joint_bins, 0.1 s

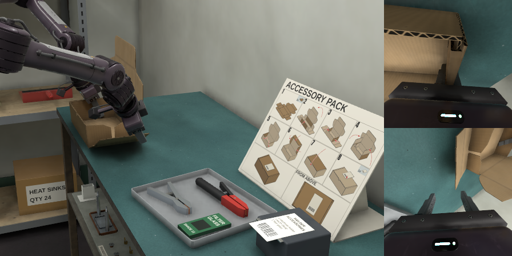R joints 82 69 -105 106 -30 8 126, 519 -190 122, 35 58 -74, -11 81 58, 63. L joints 85 61 -122 113 -40 -35 138, 457 271 23, 41 6 -91, -13 99 0, 9. Torso joints 783. Base. Camera 268 -1602 660, 26 90 -35, 96 -27 1

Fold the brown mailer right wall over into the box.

128 128 128 128 128 128 128 111 128 128 128 128 128 128 128 18 128 128 128 128
